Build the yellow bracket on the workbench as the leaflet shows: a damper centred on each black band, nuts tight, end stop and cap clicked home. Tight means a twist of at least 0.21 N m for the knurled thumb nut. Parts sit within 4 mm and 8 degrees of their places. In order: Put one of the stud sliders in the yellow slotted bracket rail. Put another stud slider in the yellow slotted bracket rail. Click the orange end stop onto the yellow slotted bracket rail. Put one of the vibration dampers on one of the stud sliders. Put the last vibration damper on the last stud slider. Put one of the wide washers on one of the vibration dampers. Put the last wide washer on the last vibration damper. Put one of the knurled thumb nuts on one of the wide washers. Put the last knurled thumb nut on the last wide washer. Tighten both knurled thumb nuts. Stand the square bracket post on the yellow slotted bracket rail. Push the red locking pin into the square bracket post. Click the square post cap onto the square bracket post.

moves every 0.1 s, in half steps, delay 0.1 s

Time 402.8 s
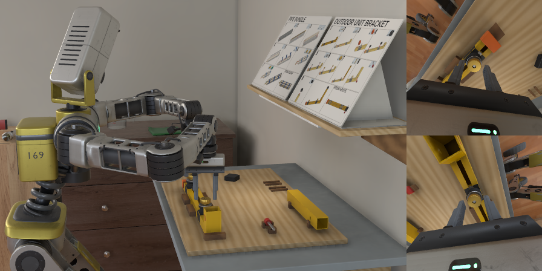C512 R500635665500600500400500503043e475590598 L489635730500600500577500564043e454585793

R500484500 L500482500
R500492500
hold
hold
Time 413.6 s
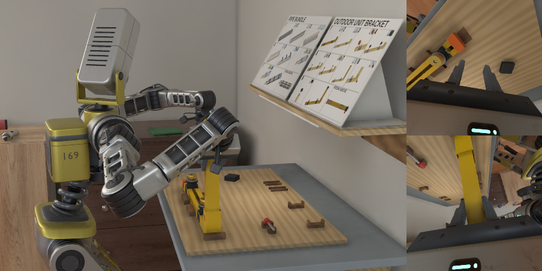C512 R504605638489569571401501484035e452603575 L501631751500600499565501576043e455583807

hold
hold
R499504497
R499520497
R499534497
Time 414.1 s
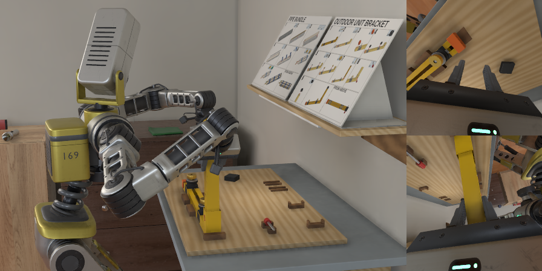C512 R504606638489569572401501484035e452604575 L501631751500600499565501576043e455583807

R499538497
R498538499
R498538499
R500536500
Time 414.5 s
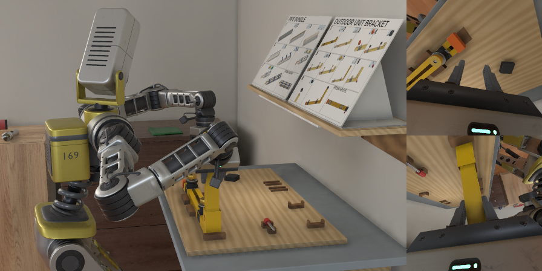C512 R504615638490569571401501484035e448605575 L501631751500600499565501576043e455583807

R500532500
R498522499
hold
hold
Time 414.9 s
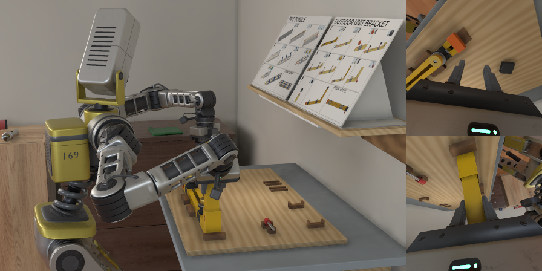C512 R504621638490569571401501484035e446606575 L501631751500600499565501576043e455583807

R500500500499500502516
hold
hold
hold
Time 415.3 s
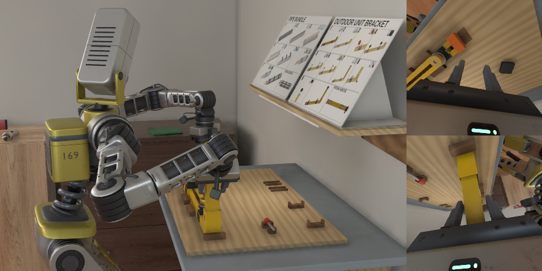C512 R504621638489570571401501484051e446606575 L501631751500600499565501576043e455583807

R499500497
R501490487
R504476477
R506466468
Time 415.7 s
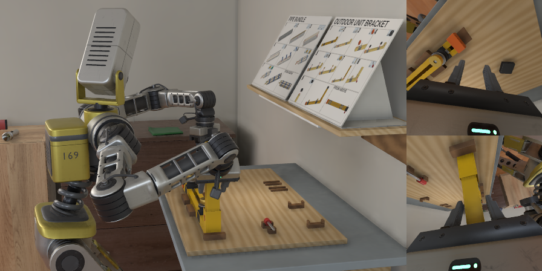C512 R504620636489570571401500485051e446606575 L501631751500600499565501576043e455583807

R506464463e513500501
R504470467
R504478477
R500488489
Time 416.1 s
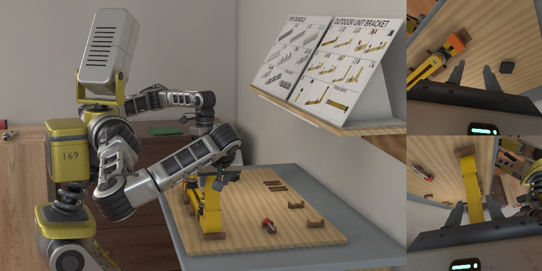C512 R505613629489570571401500485051e447606575 L501631751500600499565501576043e455583807

hold
R500500500
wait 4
R500502500
hold
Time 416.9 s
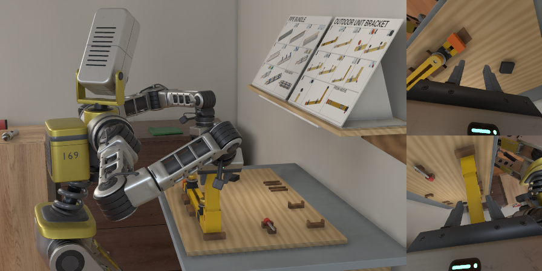C512 R505612628489570571401500484051e448605575 L501631751500600499565501576043e455583807

hold
hold
B499500496
B497500485
B494500470
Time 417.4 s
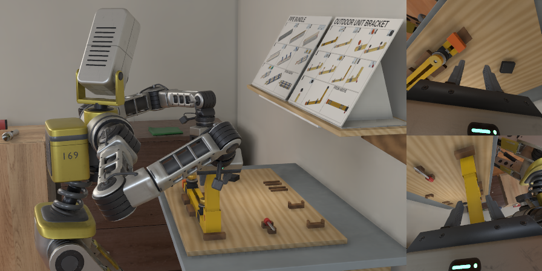C512 R504612627490570571401500485051e447605574 L501631750500600499565501576043e455583807

B490500456
R499500497 L501500498 B488501444
B486501436
L501500498 B486501431
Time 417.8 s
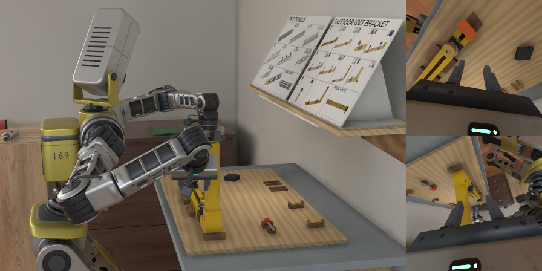C512 R489612613500570572400500500051e428605570 L504631736500600499576501565043e465583799

B486501430
B486501432
B487501439
B489500450
